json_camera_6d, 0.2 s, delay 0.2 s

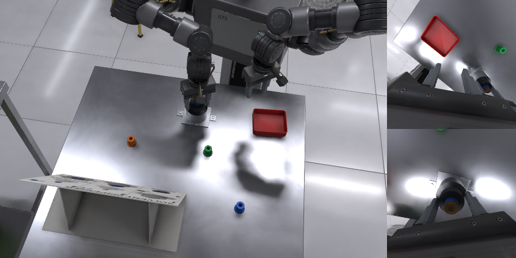R 13 -89 1422, -2 54 84, -95 25 -19, 64. L 209 -126 1338, -3 54 84, -91 34 -25, 50. Camera 1218, 2 -54 -84
{"right": {"position": [0.013, -0.089, 1.422], "rotation": [0.314, 0.800, -0.511, -0.949, 0.252, -0.189], "gripper": 0.064}, "left": {"position": [0.209, -0.126, 1.338], "rotation": [0.418, 0.769, -0.485, -0.908, 0.338, -0.247], "gripper": 0.050}}

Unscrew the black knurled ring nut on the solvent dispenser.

{"right": {"position": [0.014, -0.089, 1.422], "rotation": [0.278, 0.809, -0.518, -0.960, 0.221, -0.170], "gripper": 0.041}, "left": {"position": [0.209, -0.126, 1.338], "rotation": [0.417, 0.769, -0.485, -0.908, 0.338, -0.246], "gripper": 0.050}}
